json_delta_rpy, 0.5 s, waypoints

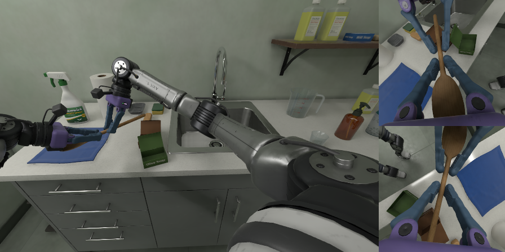R 626 -223 1056, 0 50 -86, 100 0 0, 10. L 626 -172 1053, 0 -87 -49, -100 0 0, 9. Camera 101 -66 1370, 57 -62 -54, -73 -68 0

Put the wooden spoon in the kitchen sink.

{"right": {"position": {"x": 0.2, "y": 0.0, "z": 0.2}, "grip": 0.00}, "left": {"position": {"x": 0.0, "y": 0.0, "z": 0.1}, "rotation": {"roll": 0.0, "pitch": 0.0, "yaw": -0.1}, "grip": 0.49}}
